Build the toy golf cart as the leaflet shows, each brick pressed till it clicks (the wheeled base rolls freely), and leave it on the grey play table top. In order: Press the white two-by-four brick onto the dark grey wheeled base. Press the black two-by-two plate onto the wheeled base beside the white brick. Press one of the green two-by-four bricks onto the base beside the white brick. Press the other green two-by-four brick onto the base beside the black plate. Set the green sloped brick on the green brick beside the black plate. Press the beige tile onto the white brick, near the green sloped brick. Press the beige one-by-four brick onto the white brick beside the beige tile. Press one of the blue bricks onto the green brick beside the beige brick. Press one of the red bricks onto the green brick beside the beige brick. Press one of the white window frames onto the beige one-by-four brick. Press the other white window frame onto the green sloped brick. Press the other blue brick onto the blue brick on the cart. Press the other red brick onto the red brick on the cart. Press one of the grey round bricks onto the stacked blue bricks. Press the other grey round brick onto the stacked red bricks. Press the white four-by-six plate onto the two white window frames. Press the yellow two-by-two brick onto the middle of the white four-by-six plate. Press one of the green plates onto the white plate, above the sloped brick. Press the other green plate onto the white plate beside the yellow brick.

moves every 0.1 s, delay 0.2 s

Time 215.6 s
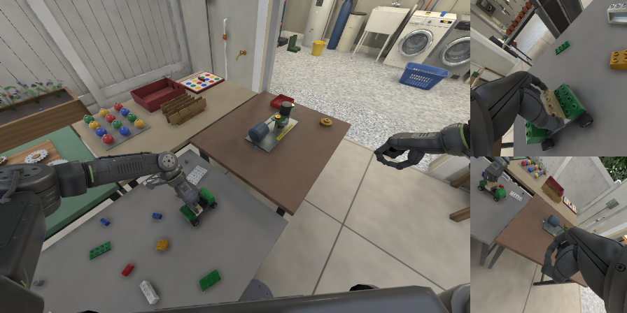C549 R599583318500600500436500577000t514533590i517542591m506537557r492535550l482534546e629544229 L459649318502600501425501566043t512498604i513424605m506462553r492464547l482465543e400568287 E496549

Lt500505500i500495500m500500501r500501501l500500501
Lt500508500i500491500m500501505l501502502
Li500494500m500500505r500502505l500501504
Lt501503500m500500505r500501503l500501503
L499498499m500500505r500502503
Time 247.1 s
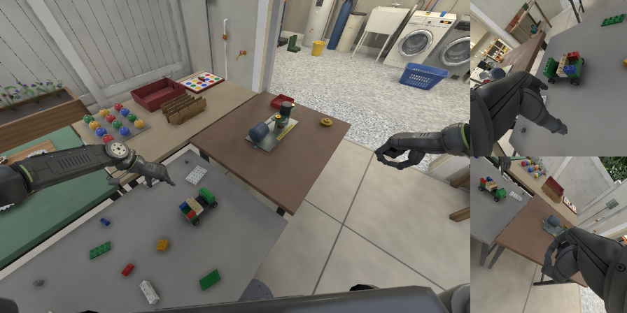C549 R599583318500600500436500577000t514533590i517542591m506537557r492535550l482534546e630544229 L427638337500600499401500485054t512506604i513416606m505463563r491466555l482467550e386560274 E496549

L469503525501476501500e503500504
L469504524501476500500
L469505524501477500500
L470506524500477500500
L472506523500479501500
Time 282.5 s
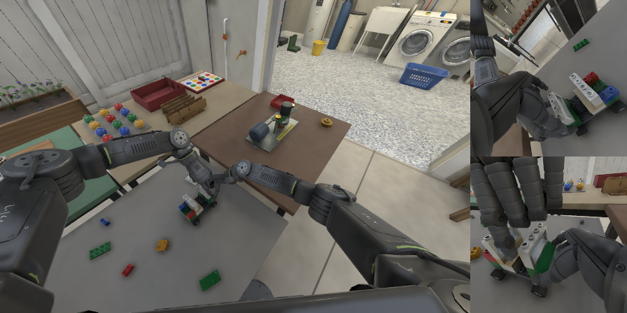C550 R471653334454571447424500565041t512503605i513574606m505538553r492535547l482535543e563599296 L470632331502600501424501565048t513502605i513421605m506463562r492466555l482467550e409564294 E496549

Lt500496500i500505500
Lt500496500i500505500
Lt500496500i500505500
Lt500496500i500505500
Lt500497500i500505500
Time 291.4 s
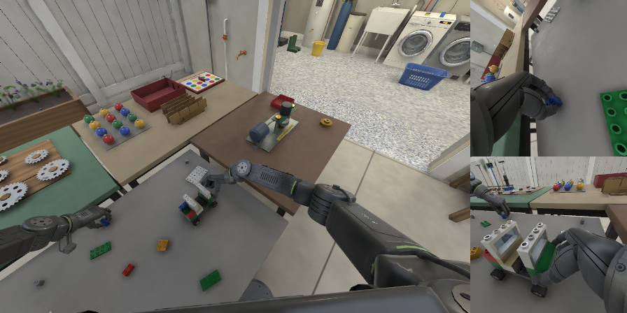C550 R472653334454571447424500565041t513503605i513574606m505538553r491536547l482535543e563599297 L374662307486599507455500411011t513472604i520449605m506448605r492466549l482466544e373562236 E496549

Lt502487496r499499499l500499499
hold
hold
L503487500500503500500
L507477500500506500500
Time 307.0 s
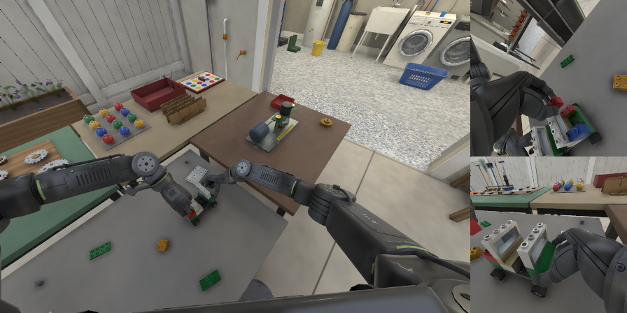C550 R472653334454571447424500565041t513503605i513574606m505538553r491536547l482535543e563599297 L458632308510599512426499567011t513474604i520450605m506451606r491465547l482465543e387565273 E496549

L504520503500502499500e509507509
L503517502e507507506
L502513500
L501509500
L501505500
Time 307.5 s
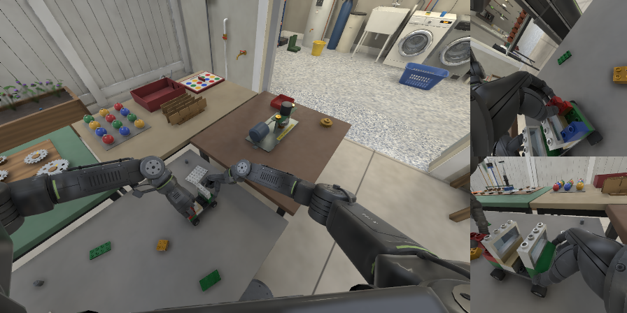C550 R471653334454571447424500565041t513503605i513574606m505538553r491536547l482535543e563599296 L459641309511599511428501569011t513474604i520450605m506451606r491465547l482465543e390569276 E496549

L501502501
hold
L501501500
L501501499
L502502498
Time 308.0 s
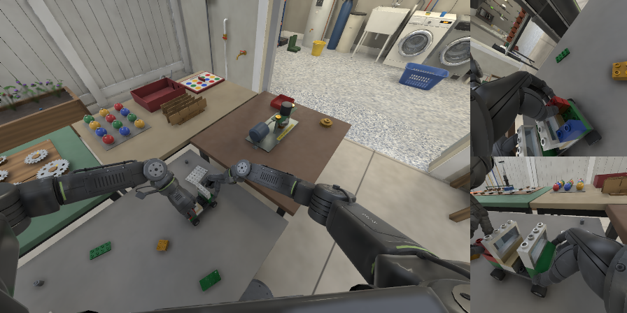C550 R472653334454571447424500565041t513503605i513574606m505538553r491536547l482535543e563599296 L459642310511599511428501569011t513474604i520450605m506451606r491465547l482465543e391570276 E496549

hold
L502501498
L501501499
L501503499
L500504499
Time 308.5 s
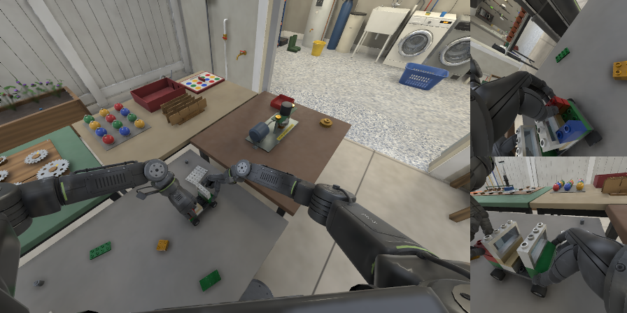C550 R471653334454571447424500565041t513503605i513574606m505538553r491536547l482535543e563599297 L460643310511599511428501569011t513474604i520450605m506451605r491465547l482465543e391570276 E496549

L500504499
hold
hold
hold
L500503499t502478491i498510496m499510495r500499500
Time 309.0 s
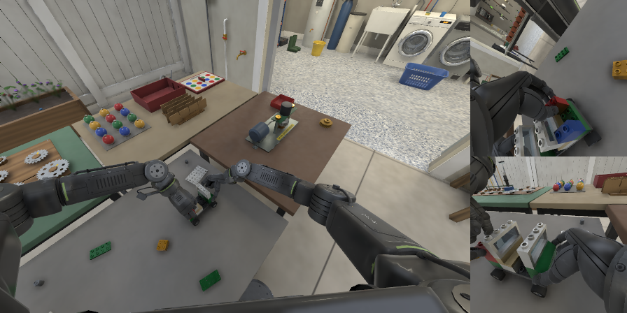C550 R471653334454571447424500566041t513503605i513574606m505538553r491536547l482535543e563599297 L460644310511599511428501569011t512474604i520450605m506451605r491465547l482465543e391570277 E496549

L500504499t503472487i497513494m499513493
L501506499
L501506499t504472487i498514494m499514493
L501506499
L500505499
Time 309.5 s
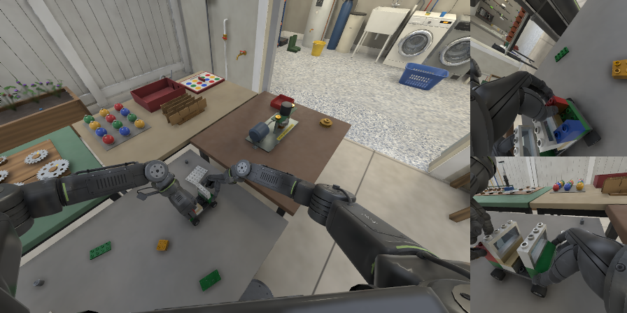C549 R471653334454571447424500566041t513503605i513574606m505538553r491536547l482535543e563599297 L460644310512599511428501569010t512473604i519451605m506452605r491464547l482465543e391571277 E496549

L500502499
L500500499t502478492i498509497m497511496
L500499499t500492498i499503499m498504499
Lt500501500i499500500m500500499
Lt500501500i500499500m501499499
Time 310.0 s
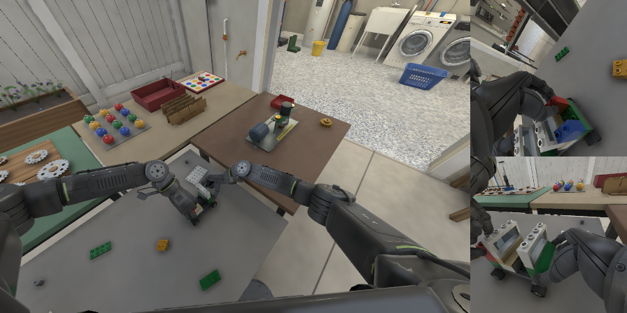C550 R471653334454571447424500566041t513503605i513574606m505538553r491536547l482535543e563599297 L460644310511599511428500569011t513474604i521450605m508451605r491464547l482465543e391571277 E496549

Lt500502499i500499499m501499499
Lt500502500i500498500m500498500
Lt500505500i500494500m500493500r500501501l500500501
Lt500506500i500492500m500491500r500502503l501502502
Lt500503500i500494500m498493500r500501505l500502504
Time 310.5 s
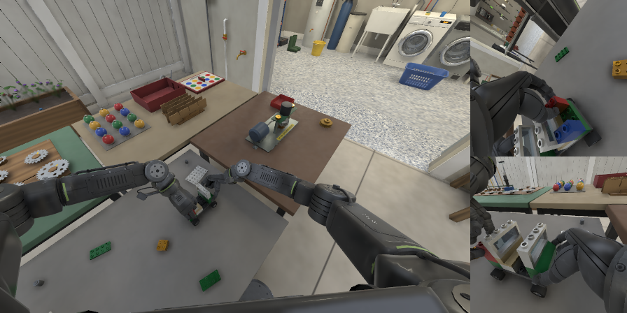C550 R471653334454571447424500565041t513503605i513574606m505538553r491536547l482535543e563599297 L460644310511599511428501569017t513477604i521448605m508448605r491464547l482465543e391571276 E496549

Ll500501503
L501497499i499499501r500500502
L501485499500498500500m499500500r500500502l501500501
L501471499500495500500l501500501
L501463500500489500500r500500502l500500501e489482493
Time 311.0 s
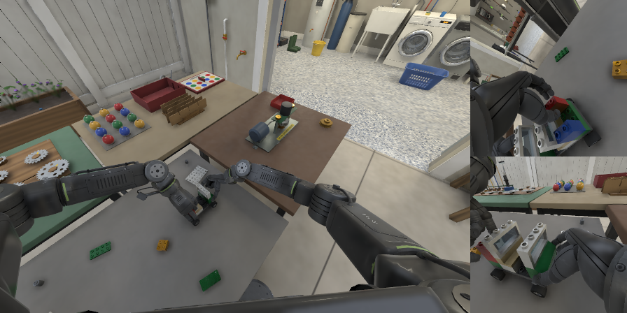C550 R472653334454571447424500565041t513503605i513574606m505538553r491536547l482535543e563599296 L460644310511599511428501569028t513481604i520441605m506440605r491466552l482467547e391570276 E496549

L501464502499484501500r500500502l500500501e488480492
L501469506499480501500l500500501
L502473509498478501500l500500501
L503477513498478500500l500500501
L503480516499478500500l501500501
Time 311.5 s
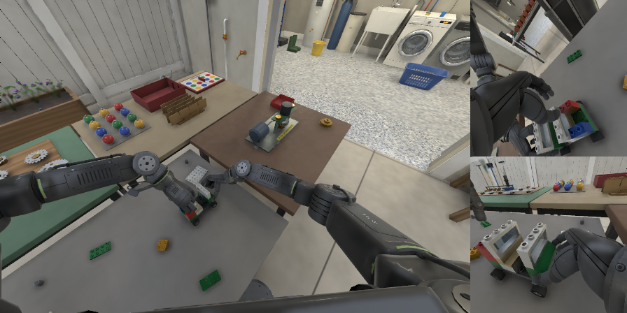C550 R472653334454571447424500565041t513503605i513574606m505538553r491536547l482535543e563599297 L460628312507599512413500550028t513481604i520441606m506440605r491466555l482467549e386563273 E496549

L503484520499478500500l501500501
L503488524499478501500
L504492528498478501500
L504494531499478500500
L504497533499479500500e509496513
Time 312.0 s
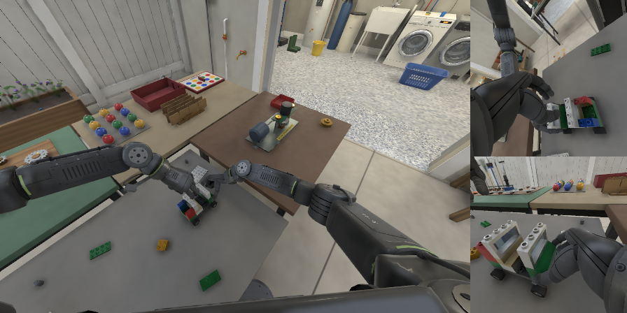C550 R472653334454571447424500565041t513503605i513574606m505538553r491536547l482535543e563599297 L460622321503599511402500519028t513481604i520441606m506440605r491466555l482467550e386560273 E496549

L504498534499478500500
L504499534499478500500
L502499534499478500500
L500499534499478500500
L499499533499478500500
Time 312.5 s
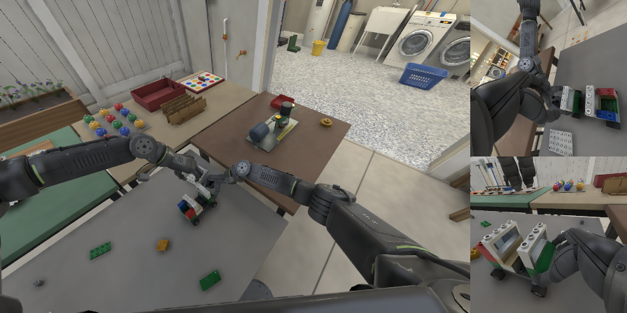C550 R472653334454571447424500565041t513503605i513574606m505538553r491536547l482535543e563599296 L461622335500600509401501489028t513481604i520441606m506440605r491466555l482467550e390559279 E496549

L497499533500478500500
L495500532500478500500e510495511
L492500531500478500500e510495511
L490499530499478500500e511495512
L488499529499478499500e509496509
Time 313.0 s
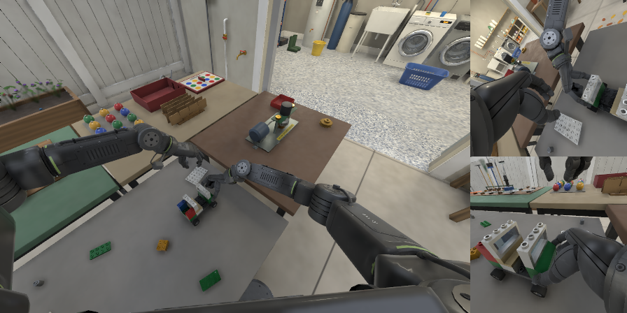C550 R472653334454571447424500565041t513503605i513574606m505538553r491536547l482535543e563599296 L459622351497600507411500454028t513481604i520441606m506440605r491466555l482467550e394558283 E496549

L487499529499478499500
L484499529500479499500
L482500528499479500500
L480499527499478500500
L479499526499478499500
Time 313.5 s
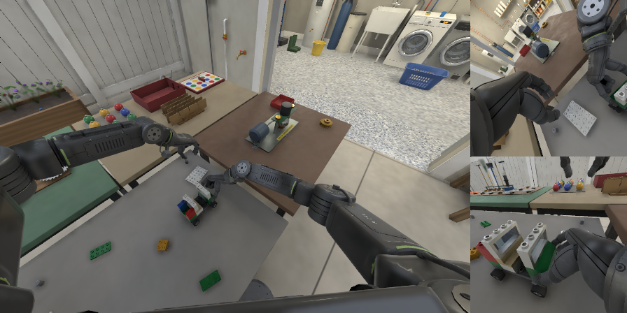C550 R471653334454571447424500566041t513503605i513574606m505538553r491536547l482535543e563599296 L453622364497600503430500428028t513481604i520441606m506440605r491466555l482467550e398556287 E496549

L478499526500478499500
L476499526500478499500
L476500526500478499500
L476499526500478499500e514499511
L477500525500478499500
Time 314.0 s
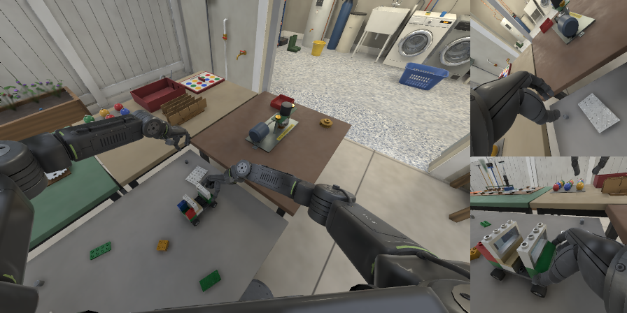C550 R472653334454571447424500565041t513503605i513574606m505538553r491536547l482535543e563599296 L443622376498600501458500409028t513481604i520441606m506440605r491466555l482467550e402556290 E496549

L478500524500479500500
L483506518500481500500
L489512511500484500500
L496511504
hold
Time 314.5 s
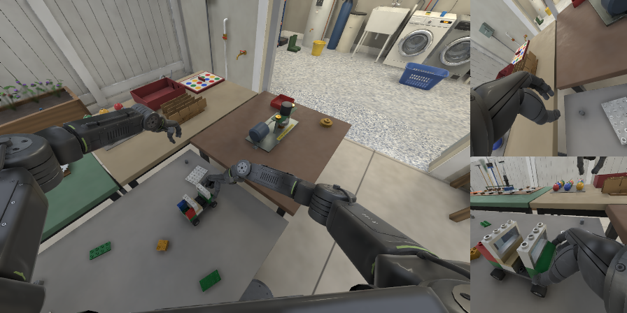C550 R471653334454571447424500565041t513503605i513574606m505538553r491536547l482535543e563599296 L434624385500600500487499401028t513481604i520441606m506440605r491466555l482467550e407557294 E496549

L500501499501499500500
hold
hold
hold
L501501498
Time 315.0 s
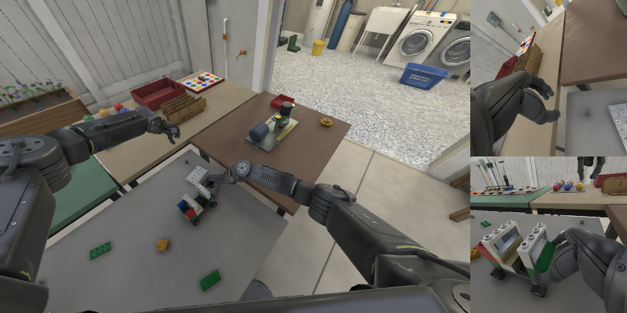C550 R472653334454571447424500565041t513503605i513574606m505538553r491536547l482535543e563599296 L433625386500600500490500400028t513481604i520441606m506440605r491466555l482467550e408558294 E496549

R501498499e502503502 L501504498e503505502
Re504506503 L501509498e503510502
Re506508505 L501513499e503515502
Re507510506 L501516499e503519502
Re508511506 L501519498e502522501
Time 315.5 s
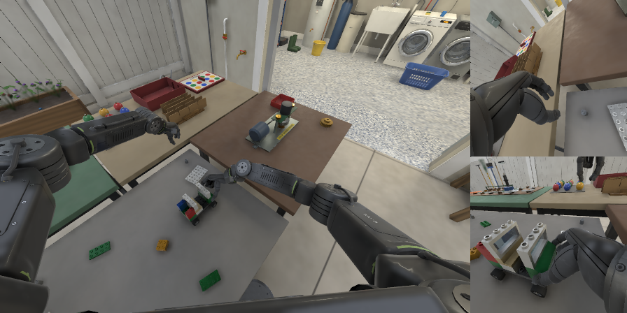C550 R472650334454571447425500566041t513503605i513574606m505538553r491536547l482535543e565598297 L433625386500600500490500400028t513481604i520441606m506440605r491466555l482467550e408557295 E496549

Re508513507 L501522498e502525501
Re508513507 L501523498e502526501
Re508513507 L501524499e503527501
Re507513507 L501523499e503526501
Re506513506 L501522499e503525501
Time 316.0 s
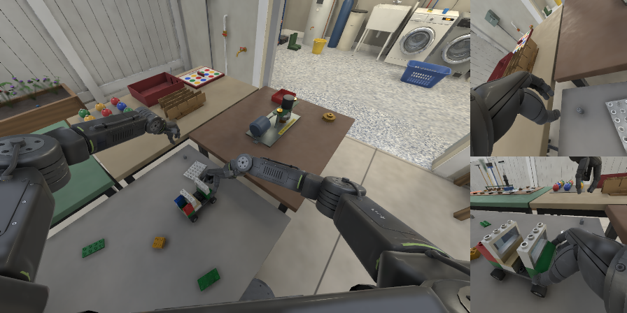C550 R472640334454571447425500566041t513503605i513574606m505538553r491536547l482535542e569593300 L433625386500600500490500400028t513481604i520441606m506440605r491466555l482467550e408557295 E496549

R500499499e504512505 L501519498e502522501
R500499499e503510504 L501516498e502519501
Re502507503 L500512498e502515501
R501500499 L500508499e503511502
L500504499e503507502
